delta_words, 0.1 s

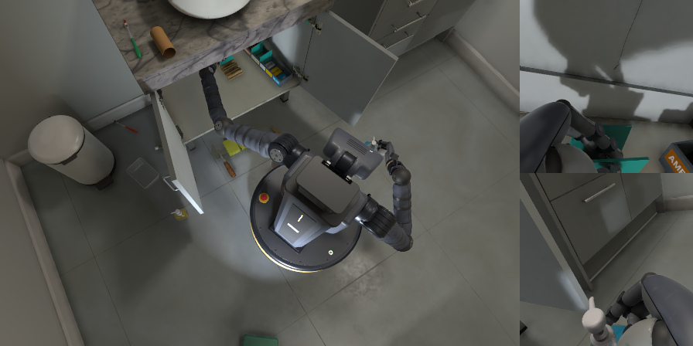R 545 1273 587, -64 57 51, 62 0 79, 11, tips 15 28 124, 15 63 125, 6 45 63, -10 43 56, -22 42 51. L -175 1313 1134, 65 57 50, 60 3 -80, 0, tips 15 -39 124, 24 -52 126, 7 -53 125, -10 -40 60, -21 -40 54. Base. Camera 1621, 1 94 33, 100 -1 0

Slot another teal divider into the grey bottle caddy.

R up 1 close 11t502512497i502487496m500500500r500499500l500500500 L up 9t502483494i498509497m499508496r500499498l500500499
